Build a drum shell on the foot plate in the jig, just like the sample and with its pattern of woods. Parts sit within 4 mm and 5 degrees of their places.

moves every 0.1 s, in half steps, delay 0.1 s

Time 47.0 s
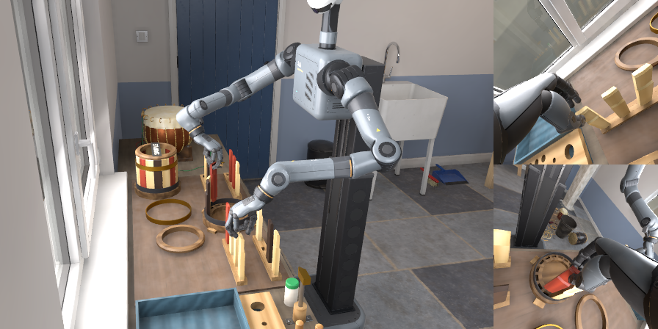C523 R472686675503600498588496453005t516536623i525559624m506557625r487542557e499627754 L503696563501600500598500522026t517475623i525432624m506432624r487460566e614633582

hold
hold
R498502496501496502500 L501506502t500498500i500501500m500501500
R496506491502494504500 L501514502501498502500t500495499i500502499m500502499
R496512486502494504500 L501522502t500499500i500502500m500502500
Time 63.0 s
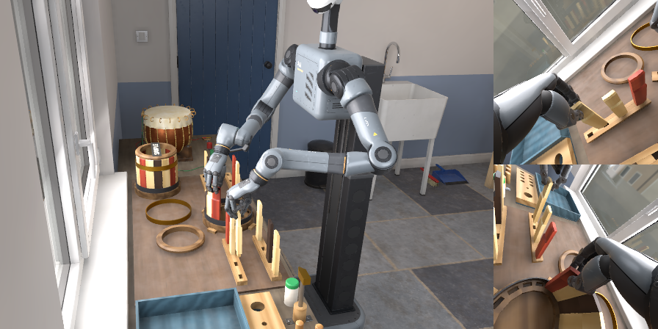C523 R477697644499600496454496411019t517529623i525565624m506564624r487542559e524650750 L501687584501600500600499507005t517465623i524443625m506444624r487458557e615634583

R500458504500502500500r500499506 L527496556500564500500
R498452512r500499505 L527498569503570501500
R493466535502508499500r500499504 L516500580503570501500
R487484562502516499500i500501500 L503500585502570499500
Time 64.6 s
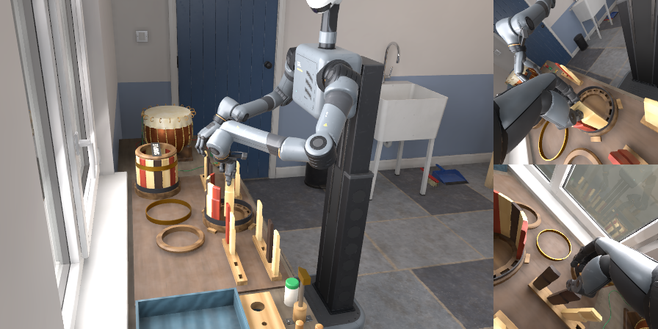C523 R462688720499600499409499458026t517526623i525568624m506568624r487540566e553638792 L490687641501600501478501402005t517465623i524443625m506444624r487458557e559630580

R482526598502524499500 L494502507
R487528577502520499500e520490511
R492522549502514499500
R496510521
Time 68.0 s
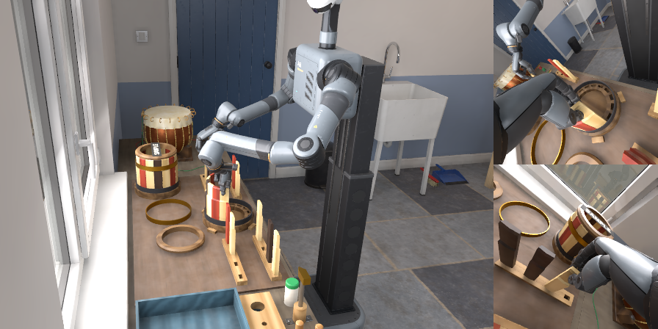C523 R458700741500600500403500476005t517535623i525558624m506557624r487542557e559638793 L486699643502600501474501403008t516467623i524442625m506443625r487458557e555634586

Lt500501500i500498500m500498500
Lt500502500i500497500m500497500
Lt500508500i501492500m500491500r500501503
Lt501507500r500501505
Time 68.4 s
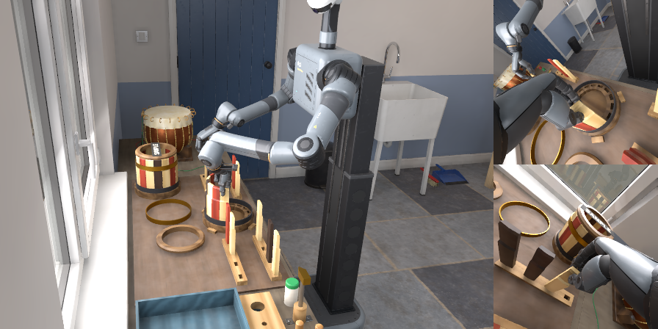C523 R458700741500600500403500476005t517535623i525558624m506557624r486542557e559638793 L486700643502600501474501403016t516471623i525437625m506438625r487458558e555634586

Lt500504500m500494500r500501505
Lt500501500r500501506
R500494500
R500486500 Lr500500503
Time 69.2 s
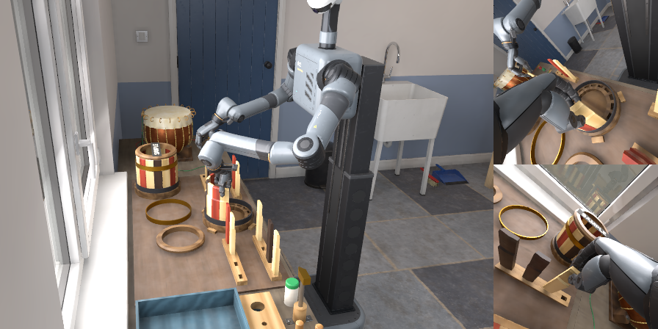C523 R459689741499600500403499475005t517535623i525558624m506557624r486542557e558634796 L486699643502600501474502403026t517475623i525432625m506432625r487460567e555634586

R528466489500468500500 L501466497500498500500
R540486481500450500500 L501452497
R550496469498436501500 L509456490500488500500
R554498454498430501500 L518474475500474500500
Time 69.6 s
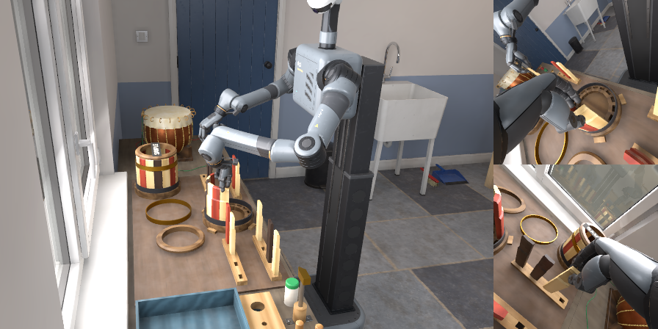C523 R465685738499600500414499449005t517535623i525558624m506557624r486542557e557621804 L486691643502600501476501403026t517475623i525432625m506432625r487460567e557632582

R552500437498430501500 L531490459500460500500
R545500427500428500500 L540498445500446500500
R537498422499428498500 L546502438500438500500
R527498419497428499500 L547502437500436500500
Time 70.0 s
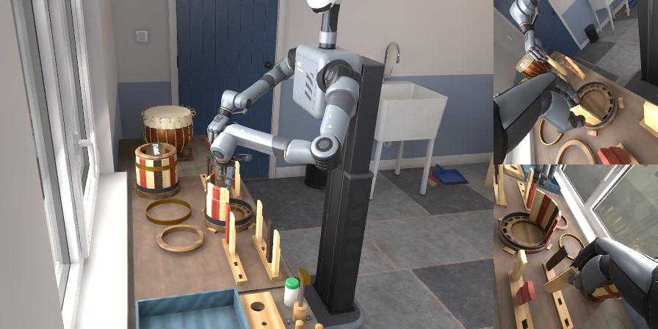C523 R477685722499600500458499409005t517535623i525558624m506557624r486542557e544610807 L495689631501600502516501401026t517475623i525432625m506432625r487460567e576630574

R522500417497428499500 L548500439497434499500
R518500419497428499500 L546500440497434499500
R510498416497428499500 L546500440500434500500
R501498413497428499500 L548502439500434500500
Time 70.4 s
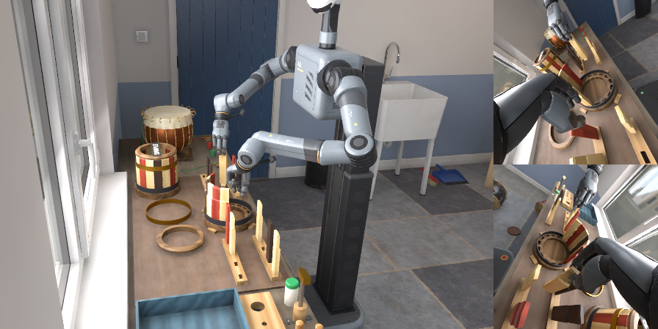C523 R481685706499600498504498400005t517535623i525558624m506557624r486542557e527617798 L503689620501600501557500418026t517475623i525432625m506432625r487460567e600623570

R494498414500430500500 L548502439498436501500e602482521
R489498420500432500500 L547502437497436499500e600498537
R489500433498442501500 L548502439499434498500
R490502446497458499500 L548504439499434498500
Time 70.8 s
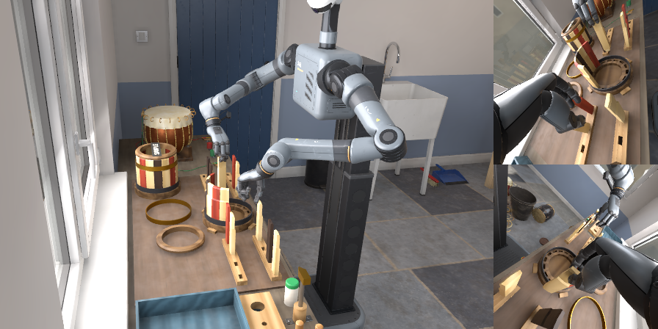C523 R479685688500600498553498415005t517535623i525558624m506557624r486542557e510624779 L514689606500600501589500455026t517475623i525432625m506432625r487460567e622621577

R493502462500476500500 L550510438497434499500
R494502476500490500500 L551520440497434499500
R498502490 L545528447497442499500
L536534457497452499500
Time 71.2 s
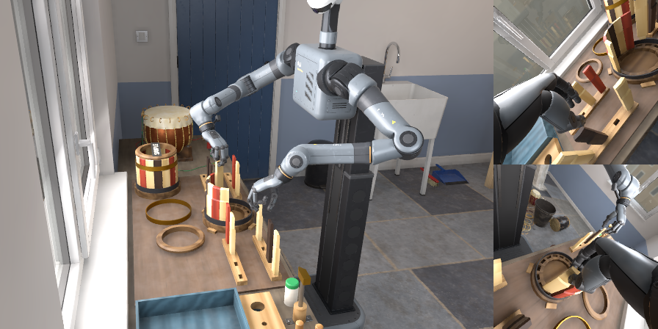C523 R478686681501600497566497425005t517535623i525558624m506557625r486542557e506626772 L525692592500600501600500507026t517475623i525432625m506432625r487460567e637627594

L523530471499468498500
L512518486499484498500
R499500498 L504508494
hold
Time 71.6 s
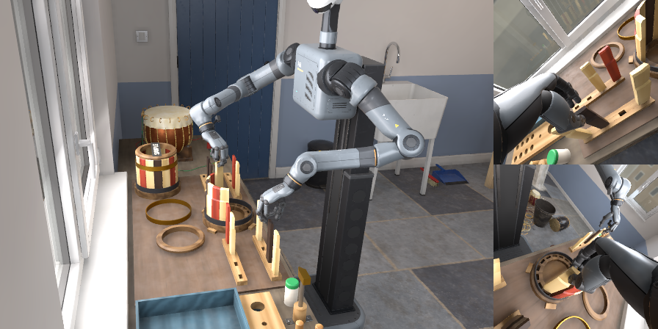C523 R478686681501600497566497425005t517535623i525558624m506557625r486542557e506626772 L528696588500600500598500522026t517475623i525432625m506432625r487460567e639631602

hold
hold
R498502496 L501506502500498500500t500498500i500502500m500501500
R495506493499498503500 L500512500t501493499i500505499m500504499r500500499
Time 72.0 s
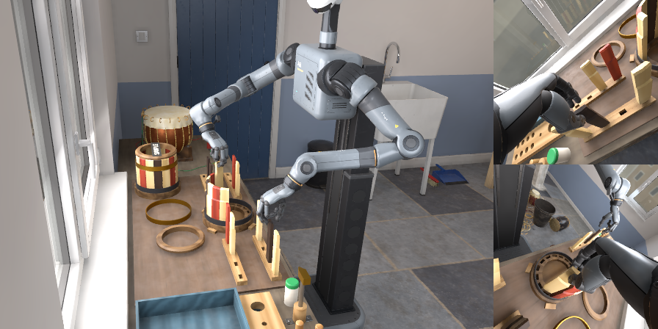C523 R477686680501600497566497425005t517535623i525558624m506557625r486542557e506626771 L528697588500600500597500523024t517474623i525433625m506433625r487460567e639632602

R494514492 L498520501t500496500i500504500m500504500r500500501
R494518492499498503500 L498526501t500494499i500504499m500503499r500500499
R496520495 L500522500t501484495i499509497m500508497r500500497
R499518498 L500510500501498502500t500499500i500504500m500504500r500500501
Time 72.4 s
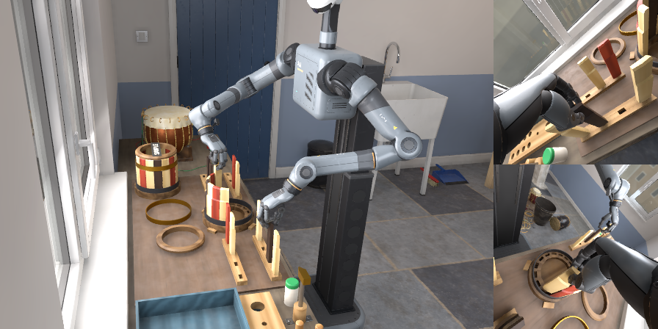C523 R476690679499600496567498426005t517536623i525558624m506557625r486542557e505628769 L527701588500600500597500523010t517465622i525439624m506438623r487460565e638634603

R501514502 Lt500506502i500497501r500500501
R501510502 Lt501494498i500502499m500502499r500500501
R499506503 Lt503476491i499511496m500510495r500500497
R496504502 Lt504465483i499518493m500515492
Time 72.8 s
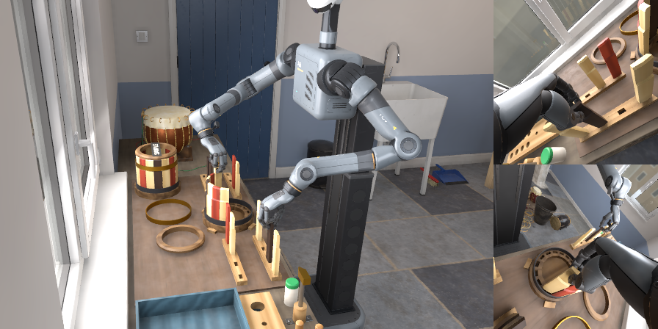C523 R476692679499600496567498426005t517535623i525558624m506557625r486542557e506628769 L528702588500600501597500524007t517464622i525440624m506441623r487460566e638634604

R497502503 L500500500t504470485r500500497
R497502503 Lm500515493r500500497
R497506503 Lt505471486i499517493r500500497
R501510502 Lr500500497
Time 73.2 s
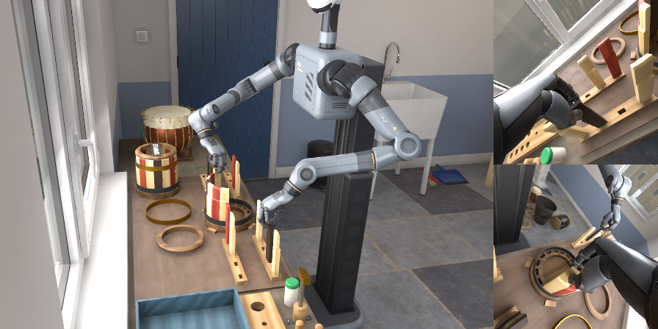C523 R475693680499600496567498426005t517535623i525558624m506557625r486542557e506629768 L527702588500600501597500524006t517463622i525440624m506441623r487460561e638634604

R502514499 Lr500500497
R501518497
R502518499 Lr500499498
R500514500
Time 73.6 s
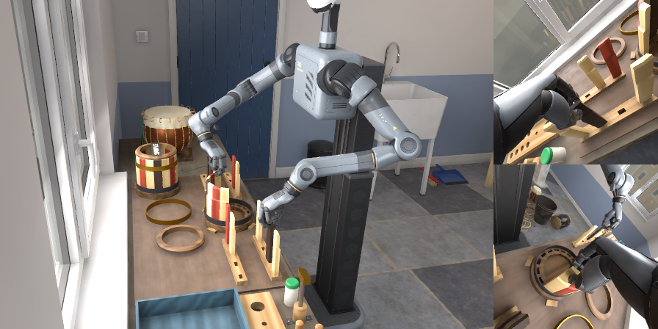C523 R476697679499600496567498426005t517536623i525558624m506557625r486542557e506630767 L527702588500600501597500524006t517463622i525440624m506441623r487459558e638634604

R500508500
Lr500499499
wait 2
Rt505527489i499486495m500486493
Rt501509497i500495498m500495498
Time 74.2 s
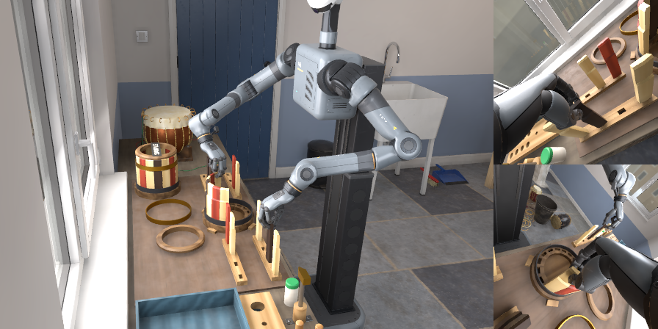C523 R476698679499600496567498426005t517535623i525558624m506557625r486542557e506630767 L528702588500600501597500524006t517463622i525440624m506441623r487458557e638634604

Rt500499500i500501500m500501500
Ri500501500
Rt500499500i500502500m500502500
Rt500499500i500502500m500502500
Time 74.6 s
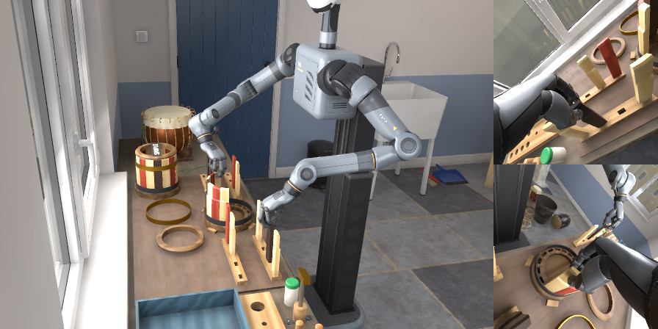C523 R476698679499600496567498426010t517533623i525560624m506558625r486542557e507630767 L528702588500600501597500524006t517463622i525440624m506441623r487458557e638634604

Rt500495500i501506500m500507500r500499502
Rt500492500i501508500m500509500r500499505
Rt500494500i501506500r500498506
Ri500502500r500499506
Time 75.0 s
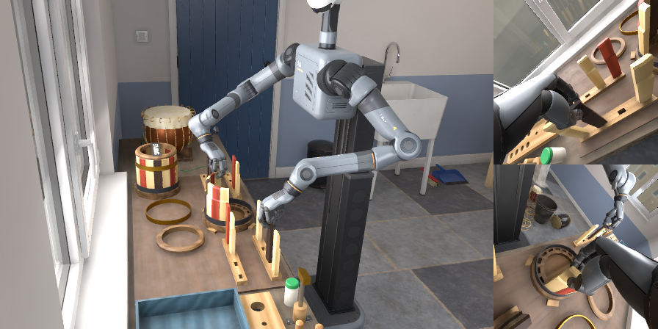C523 R476698679499600496567498426023t517527623i525567624m506566625r487541560e507630767 L527702588500600501597500524006t517463622i525440624m506441623r487458557e638634604

Rm500501500r500500505
hold
Rr500500502
hold
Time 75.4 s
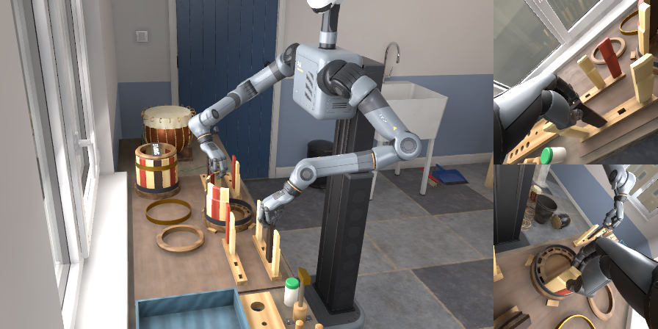C523 R476698679499600496567498426026t517525623i525568624m506568625r487540566e507630767 L527702588500600501597500524006t517463622i525440624m506441623r487458557e638634604

R500498500 L500498500
R500486500 L500484500
R500474500 L500466500
R499460503500502500500 L499444503500502500500
R500452506500506500500 L496432506500506500500
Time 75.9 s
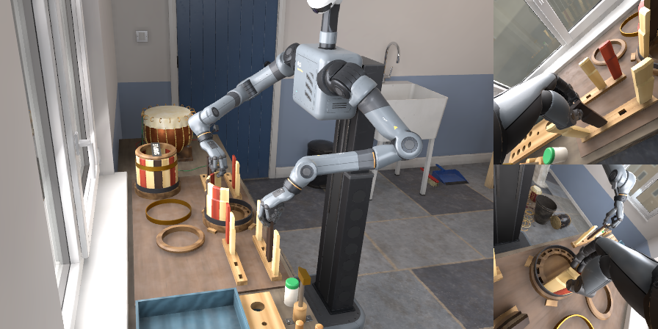C523 R476694679499600496567498425026t517525623i525568624m506568625r487540566e506629769 L527697588500600501597500523006t517463622i525440624m506441623r487458557e639632602

R497464514500518500500 L489446515500520500500
R493486525500532500500 L479468528500534500500
R489496537502548499500 L464484543500552500500
R486500545502560499500 L453494559502566499500
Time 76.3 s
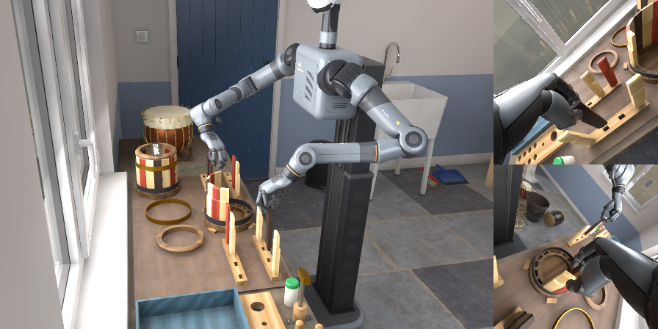C523 R474688685498600497547498412026t517525623i525568624m506568625r487540566e510627778 L523687594500600500600500498006t517463622i525440624m506441623r487458557e636624590

R485500547500564500500 L443498571502572499500
R485502547500566500500 L440500579501574502500e398482421
R486502549500566500500 L442500585501574502500e393496440
R486500549500566500500 L447498587503572501500e387504456
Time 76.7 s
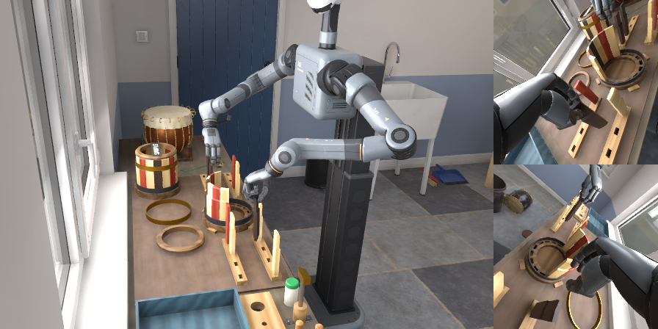C523 R471688694498600498506499400026t517525623i525568624m506568625r487540566e522625790 L513687608500600500588500452006t517463622i525440624m506441623r487458557e615620573

R486500549500566500500 L451498592503574501500e385516474
R488500548501566497500 L457500594503574501500e386530491
R488500548499566498500 L460498592503572501500
R485502547500566500500 L465500588503566501500
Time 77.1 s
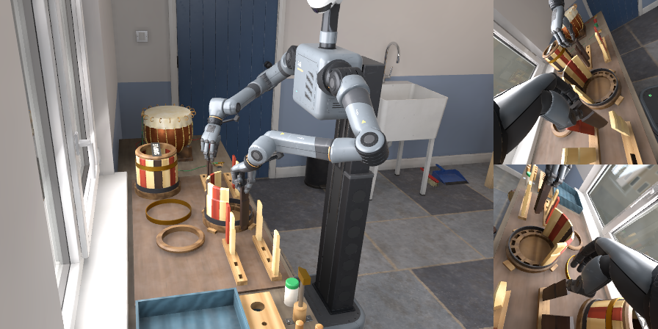C523 R468688706499600499452498412026t517525623i525568624m506568625r487540566e535626796 L502687630500600501544501410006t517463622i525440624m506441623r487458557e590625570

R485502547502566499500 L471500575503552501500
R486504549502566499500 L479502559500536500500
R488512548500566500500 L487502538500520500500
R489520546500564500500 L491502521i499518492r500499499
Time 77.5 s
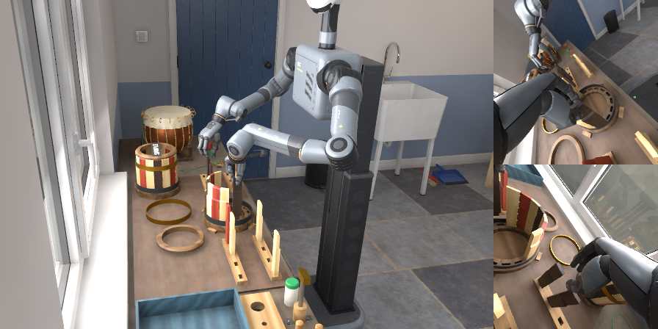C523 R464689717499600499416499446026t517525623i525568624m506568625r487540566e549635794 L497688643501600501516501401006t517463622i525440624m506441623r487458557e575630574

R490528539502554499500 L495502509
R493530529502542499500
R494522518502524499500 L500500500
R497510508502510499500
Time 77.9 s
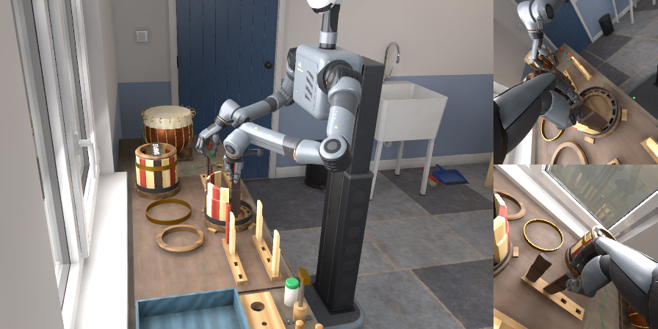C523 R463694723500600499404500474026t517525623i525568624m506568625r487540566e556642788 L497688644500600502515502401006t517463622i525440624m506441623r486457556e574631575

hold
hold
hold
R499506498t500501500m500499499 L497502499
R499514498t501508499i500497500m500496499r500500499 L493506499502502499500
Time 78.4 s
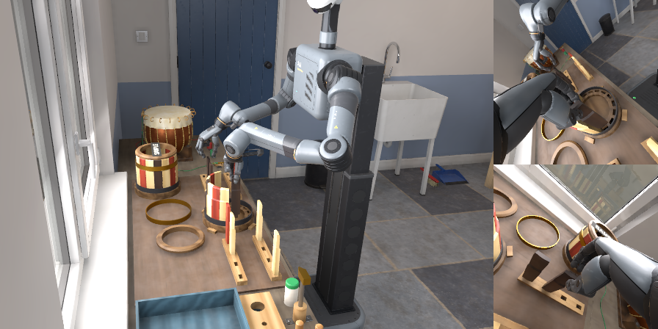C523 R463694724500600500403500476026t517525623i525568624m506568625r487540566e556642788 L497688644500600502516502401006t517463622i525440624m506441623r486457556e574631575

R500522500498502501500t500504500i500496500m500496500r500500501 L490514498
R500526500t500505499i500498499m500498499r500500499 L490520498
R502522499t501515496i499492498m500492498r500500498 L496518500
R502512499t500502501i500497501m500496501r500500501 L498516501
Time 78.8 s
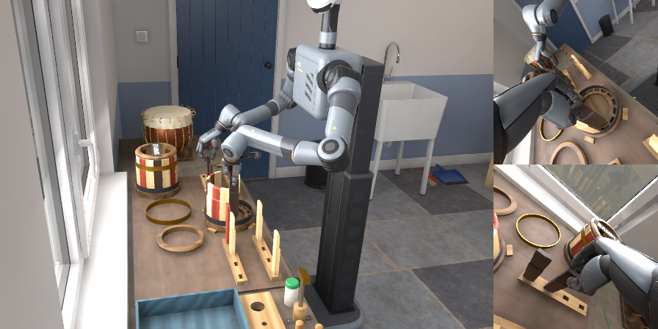C523 R462700723500600499403499477012t517534622i525563623m506563623r487540565e557644786 L495692643501600502515502401006t517463622i525440624m506441623r486457556e573632576

Rt500499501i500499501r500500501 L500514500
Rt501504499i500499500m500498499 L502512499
R500502500t502520492i499492496m500492495r500500497 L501506497
Rt504535483i499482493m500483491 L500502496
